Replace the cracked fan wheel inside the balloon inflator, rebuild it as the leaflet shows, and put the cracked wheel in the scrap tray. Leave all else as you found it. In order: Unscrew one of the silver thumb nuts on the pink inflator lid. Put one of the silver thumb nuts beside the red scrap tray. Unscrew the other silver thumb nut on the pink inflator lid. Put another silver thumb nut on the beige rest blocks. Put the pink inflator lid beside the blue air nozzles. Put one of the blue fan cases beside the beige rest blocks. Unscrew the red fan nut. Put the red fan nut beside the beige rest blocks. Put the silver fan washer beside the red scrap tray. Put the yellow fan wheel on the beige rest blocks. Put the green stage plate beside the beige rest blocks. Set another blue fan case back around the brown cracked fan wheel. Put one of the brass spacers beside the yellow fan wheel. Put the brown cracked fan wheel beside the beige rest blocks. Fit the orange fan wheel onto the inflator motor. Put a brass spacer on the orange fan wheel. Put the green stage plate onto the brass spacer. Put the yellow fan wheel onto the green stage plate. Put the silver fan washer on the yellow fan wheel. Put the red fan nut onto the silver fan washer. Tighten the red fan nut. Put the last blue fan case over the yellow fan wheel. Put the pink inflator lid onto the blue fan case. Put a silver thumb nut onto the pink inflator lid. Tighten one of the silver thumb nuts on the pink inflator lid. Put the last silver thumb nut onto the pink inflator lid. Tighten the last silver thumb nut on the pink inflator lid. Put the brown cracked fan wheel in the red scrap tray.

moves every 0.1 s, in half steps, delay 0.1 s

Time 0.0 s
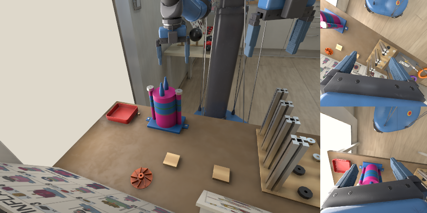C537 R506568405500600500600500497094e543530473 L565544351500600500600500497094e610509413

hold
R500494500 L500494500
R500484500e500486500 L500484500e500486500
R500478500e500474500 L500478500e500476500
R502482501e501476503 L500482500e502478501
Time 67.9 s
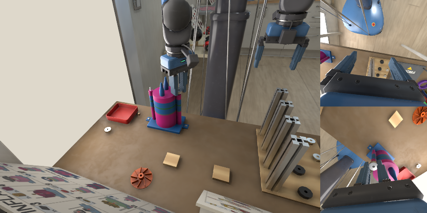C537 R507578366500600500415500448024e509527446 L588567377500600500593500464094e639515439

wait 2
R502500501500456500500
R502500501500412500500
R502500501500398500500
R502500501500396500500
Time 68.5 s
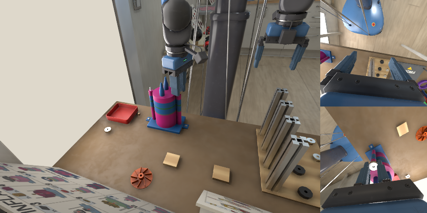C537 R507578366500600500452500412024e509527446 L588567377500600500593500464094e639515439

R502500501500396500500
R501500503500396500500
R501500503500396500500
R501500503501396498500
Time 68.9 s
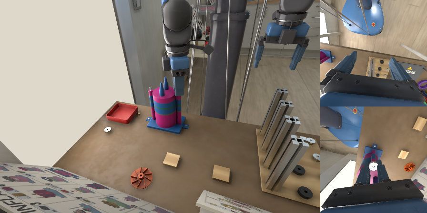C537 R507578366500600500528500404024e509527446 L588567377500600500593500464094e639515439

R501500503501396498500
R501500503500396500500
R501500503500396500500
R501500503500396500500
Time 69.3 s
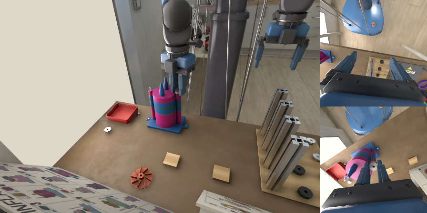C537 R507578366500600500588500452024e509527446 L588567377500600500593500464094e639515439

R501500503500396500500
R501500503500396500500
R501500503500396500500
R501500504500396500500
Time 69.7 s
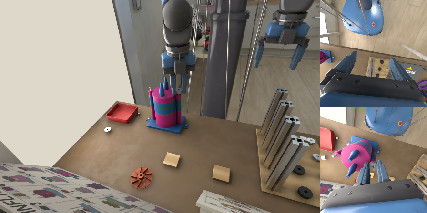C537 R508578366500600500596500528024e509527446 L588567377500600500593500464094e639515439

R501500504500396500500
R499500504500396500500
R499500502500396500500
R499500502500396500500
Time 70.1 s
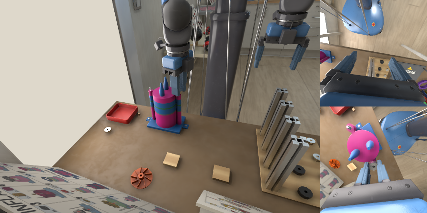C537 R508578366500600500549500587024e509527446 L588567377500600500593500464094e639515439

R499500502500396500500
R499500502500396500500
R499500502500398500500
R499500502500398500500
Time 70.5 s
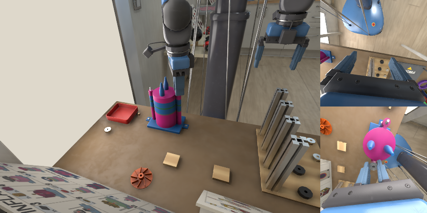C537 R508578366500600500472500596024e509527445 L588567377500600500593500464094e639515439

R499500502500396500500
R499500502500396500500
R499500502500396500500
R499500502500404500515
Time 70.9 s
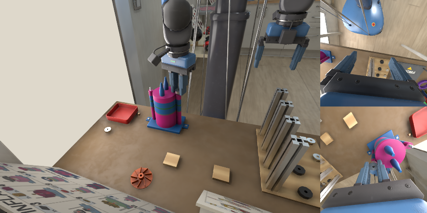C537 R508578366500600500412500548024e509527445 L588567377500600500593500464094e639515439

R500500500500442500509
R500500500500480500500
hold
hold
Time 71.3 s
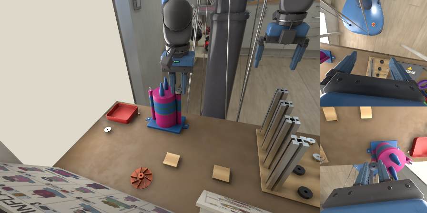C537 R508578366500600501403500523035e509527445 L588567377500600500593500464094e639515439

hold
R500500500500508500500
R500500500500544500500
R500500500500582500500
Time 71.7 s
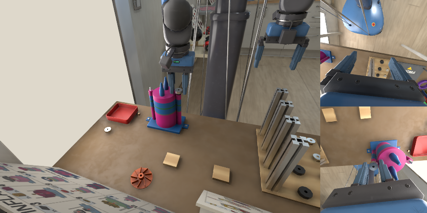C537 R508578366500600501407500537033e509527445 L588567377500600500593500464094e639515439

R500498500500600500500
R500498500500602500500
R500500500500602500500
R500500500500604500500
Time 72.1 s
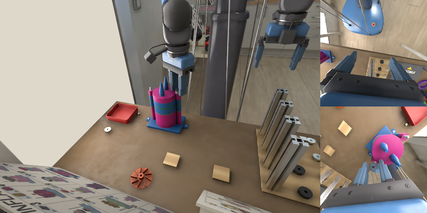C537 R508578366500600500459500591033e509527446 L588567377500600500593500464094e639515439

R500500500500604500500
R500500500500602500500
R500500500500602500500
R500498500500602500500
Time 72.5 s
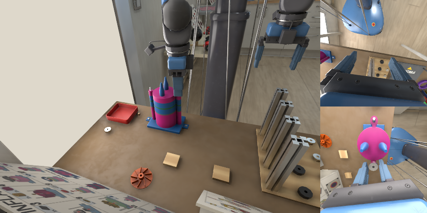C537 R508578366500600500536500593033e509527446 L588567377500600500593500464094e639515439

R500498500502602501500
R500500500502604501500
R500500500500604500500
R500500500500602500500
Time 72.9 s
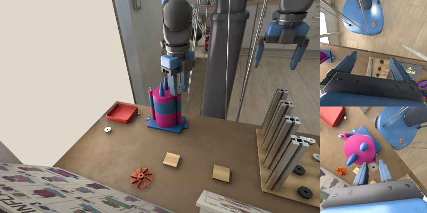C537 R508578366500600500591500541033e509527446 L588567377500600500593500464094e639515439

R500500500500602500500
R500500500500604500500
R499500502500604500500
R500500500500602500500
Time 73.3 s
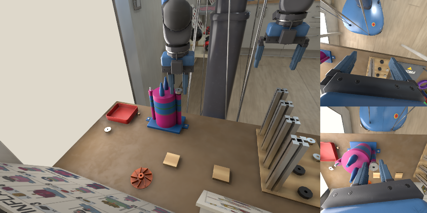C537 R507578366500600500593500464033e509527446 L588567377500600500593500464094e639515439

R500498500500602500500
R500498500500596500500
R500500500500560500500
R500500500500520500500
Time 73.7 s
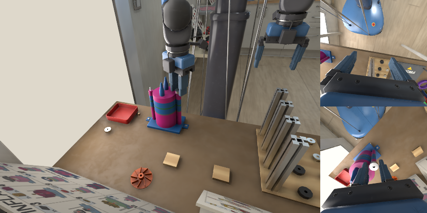C537 R507578366500600500553500415033e509527446 L588567377500600500593500464094e639515439

hold
R500500500500500500487
hold
hold
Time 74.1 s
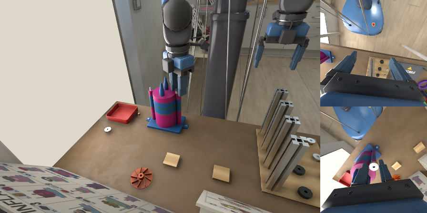C537 R507578366500600500552500415025e509527446 L588567377500600500593500464094e639515439

hold
hold
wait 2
R499498502500456500500
R499498502500412500500
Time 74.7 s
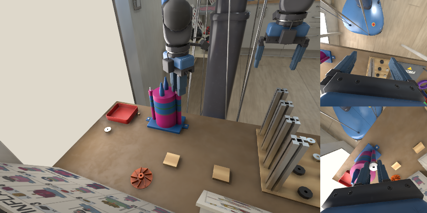C537 R508578366500600500563500422024e509527446 L588567377500600500593500464094e639515439

R499498502500398500500
R499498502500396500500
R499498502500396500500
R499498502500398500500
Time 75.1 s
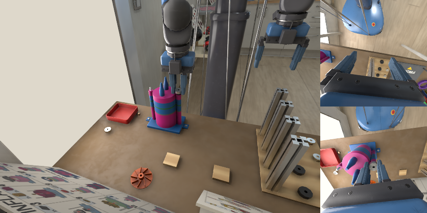C537 R508578366500600500599500489024e509527446 L588567377500600500593500464094e639515439

R499498502500398500500
R499498502500396500500
R499498502500396500500
R499498502500398500500
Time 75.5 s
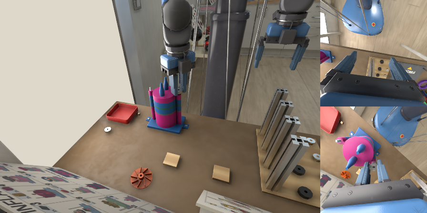C537 R507578366500600500578500563024e509527446 L588567377500600500593500464094e639515439

R499498502500398500500
R501498503500396500500
R501498503500396500500
R501498503500396500500
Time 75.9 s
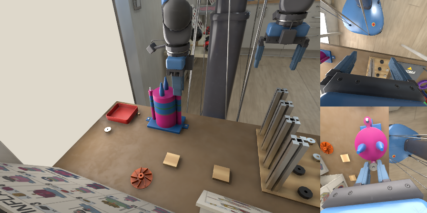C537 R507578366500600500511500599024e509527446 L588567377500600500593500464094e639515439

R501498503500396500500
R501498503500398500500
R499500502500398500500
R499500502500396500500
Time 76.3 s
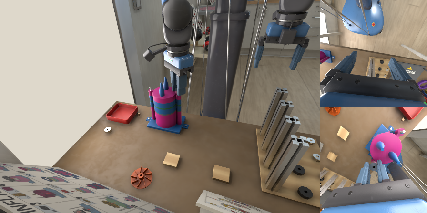C537 R507578366500600500438500578024e509527446 L588567377500600500593500464094e639515439

R499498502500396500500
R501496503500404500500
R501494503500442500500
R499496502501480498500
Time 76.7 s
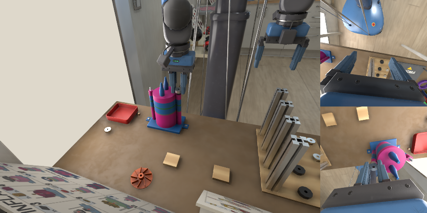C537 R508577366500600500403500525024e509527446 L588567377500600500593500464094e639515439

hold
R500498500
hold
hold
R500484500
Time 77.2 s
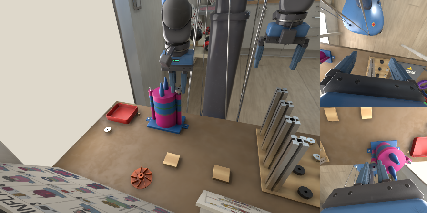C537 R507577366501600500403501523024e509527446 L588567377500600500593500464094e639515439

R503470499499502502500
R513478492499518502500
R525496481500540500500
R543520466503562499500
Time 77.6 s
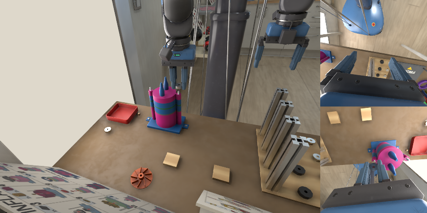C537 R509573365500600500406500533024e509527443 L588567377500600500593500464094e639515439

R558540452501580498500
R564554446500588500500
R567562444500588500500
R569566445498588499500
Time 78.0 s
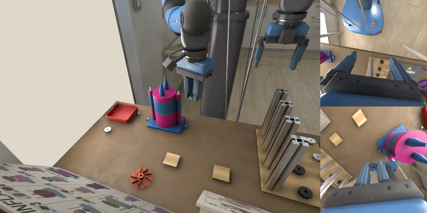C537 R522582355500600501441499581024e511526431 L588567377500600500593500464094e639515439

R566570446498590499500
R563574449498590499500
R558578452498586499500
R546578463498570499500
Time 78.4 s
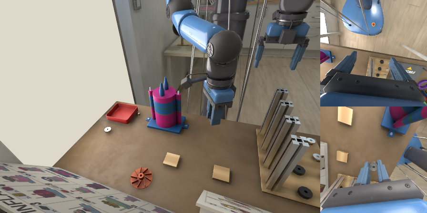C537 R536599343500600501505499600024e517522416 L588567377500600500593500464094e639515439

R532574473498552499500
R517558487498528499500
R506540496
R500526500
